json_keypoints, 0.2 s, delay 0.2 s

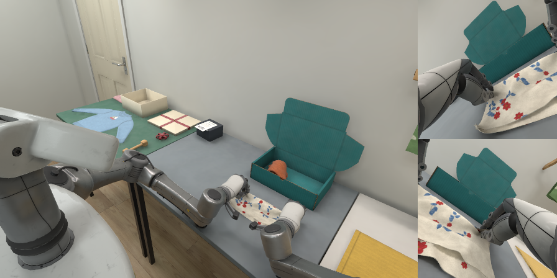R 720 -122 30, 61 5 -79, 79 7 61, 0, tips 17 41 134, 25 56 136, 8 57 136, -11 58 133. L 702 81 29, 61 5 -79, -79 -6 -61, 0, tips 17 -44 133, 25 -58 137, 5 -55 135, -11 -57 132. Base. Camera 52 -313 724, 63 58 -51, 68 -73 1
{"right": {"points": [646.2, -127.5, 124.3, 711.8, -122.3, 23.5, 727.6, -121.0, 35.8], "thumb": [17.0, 40.8, 134.0], "index": [25.1, 55.8, 135.9], "middle": [8.0, 57.2, 136.0], "ring": [-11.4, 58.3, 132.6]}, "left": {"points": [629.3, 74.9, 124.5, 694.3, 80.2, 23.3, 710.1, 81.5, 35.5], "thumb": [17.5, -43.6, 133.4], "index": [24.6, -57.9, 136.7], "middle": [5.1, -55.3, 135.5], "ring": [-11.4, -57.3, 132.4]}, "base": [0.0, 0.0, 0.000]}

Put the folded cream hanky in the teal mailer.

{"right": {"points": [668.4, -126.1, 161.7, 703.3, -123.3, 38.2, 776.2, -117.3, 92.6], "thumb": [11.4, 6.4, 134.0], "index": [25.2, 94.7, 135.2], "middle": [6.6, 94.2, 135.3], "ring": [-11.4, 95.2, 131.2]}, "left": {"points": [650.8, 78.2, 160.9, 686.2, 80.5, 37.8, 758.1, 86.1, 91.3], "thumb": [11.6, -6.0, 134.1], "index": [25.0, -93.5, 135.9], "middle": [6.2, -92.2, 135.5], "ring": [-11.6, -93.7, 131.8]}, "base": [0.1, 0.0, 0.000]}
